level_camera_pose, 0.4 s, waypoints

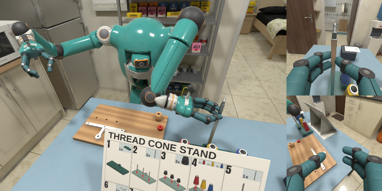R -426 281 564, 51 53 -67, -79 0 -61, 34, tips 0 -26 146, 12 25 147, -12 25 147. L 236 375 380, 96 22 -19, -19 0 -98, 4, tips 0 9 144, 12 -12 146, -12 -12 146. Base. Camera 1409, -2 60 80, 100 4 0
R394570391551553433421500439034t500500500i500500500m500500500 L559594345596522481481500402004t500500500i500500500m500500500 B500500500

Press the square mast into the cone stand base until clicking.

R394570391551554433421500439034m500501500 L559595346596522481480500402000t500479488i500518492m500520491 B499500500
